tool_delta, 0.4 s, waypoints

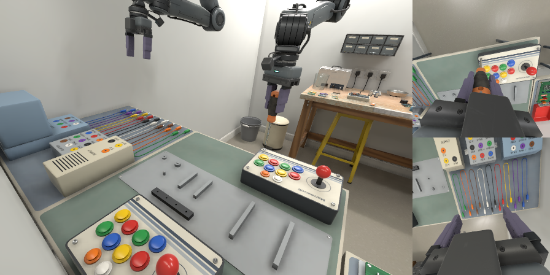R -262 75 798, -10 99 -13, -80 0 60, 94. L 223 188 568, 0 100 -1, 52 -1 -85, 33. Base. Camera 400, 2 48 88, 100 -4 0

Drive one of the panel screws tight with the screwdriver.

R500500500 L500501506500500516490 B500500500
